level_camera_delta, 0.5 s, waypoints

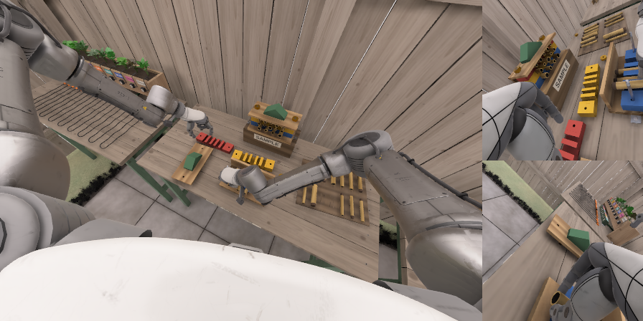R -53 698 331, 5 99 16, -87 -4 49, 7, tips 16 35 134, 17 66 135, 7 48 68, -11 47 60. L -183 566 524, 0 100 0, -95 0 -30, 41, tips 12 -11 134, 16 -91 136, 7 -47 80, -11 -43 71. Base. Camera 770, 0 83 55, 100 0 0

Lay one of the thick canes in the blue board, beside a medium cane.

R501510500502502499493t502520493i503481493m500500500r500499500 L500500500500500500501t500500500i500500500m500500500r500500500 B500500500
